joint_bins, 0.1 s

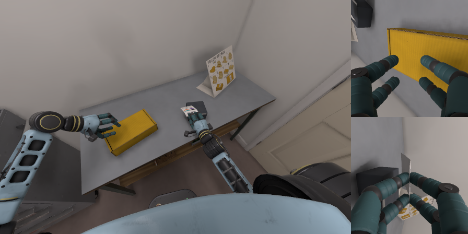R joints -26 13 -11 122 -31 -20 38, 488 -192 146, 98 7 -20, 20 2 98, 0, tips 19 -5 130, 19 6 130, -19 5 131, -19 -6 130. L joints 11 47 -10 113 76 -77 -36, 476 208 182, 29 -57 -77, -37 68 -64, 30, tips 18 23 131, 19 -23 131, -19 -23 131, -19 23 131. Torso joints 763. Base. Head -12 53. Camera 123 -15 654, 59 -13 -80, -21 -98 0

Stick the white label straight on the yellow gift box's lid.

141 137 113 127 140 123 123 0 128 128 128 128 128 128 128 128 128 128 128 128 128 128 129 126 130 129 125 68 128 128 128 128 128 128 128 128 128 128 128 128 128 128 128 128 128 128
